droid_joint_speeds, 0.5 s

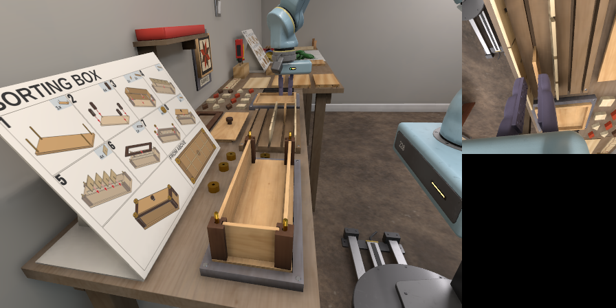R joints 18 34 -13 112 3 41 35, 474 -224 100, 0 0 -100, 100 7 0, 15. Torso joints 528. Base. Camera 443 574 297, 23 -86 -46, -97 -22 -7

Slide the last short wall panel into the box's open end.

[0.08, 0.12, 0.00, -0.06, 0.08, -0.05, 0.00, 0.79, 0.000, 0.000, 0.000, 0.000]
